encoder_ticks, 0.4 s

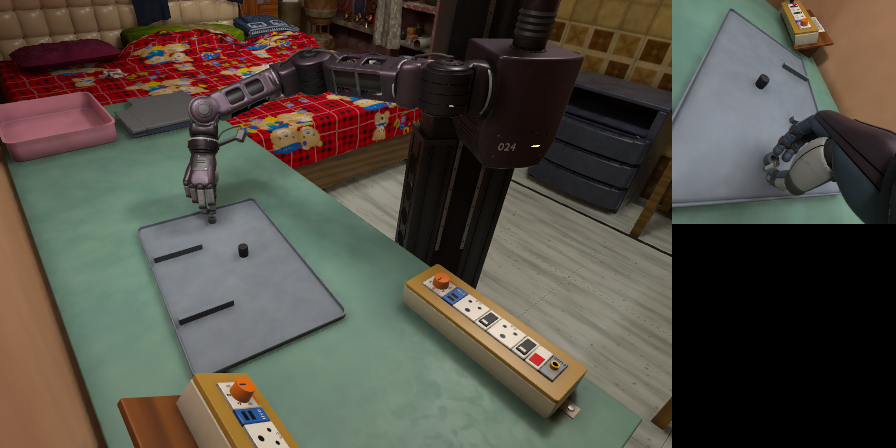R joints 94 136 -109 67 131 -61 -77, 25 -640 38, 0 1 -100, 99 -13 0, 16, tips 13 25 104, 20 54 105, 5 54 105, -8 34 56, -18 33 50. Torso joints 584. Base. Camera 845 -505 568, -80 15 -58, 15 99 4
3121,3600,804,2813,3539,1359,1172,16,13,25,104,20,54,105,5,54,105,-8,34,56,-18,33,50,584,0,0,2048

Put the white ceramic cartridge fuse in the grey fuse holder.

3126,3599,799,2810,3537,1361,1169,4,13,31,104,20,46,105,5,48,105,-8,34,55,-18,33,49,584,0,0,2048
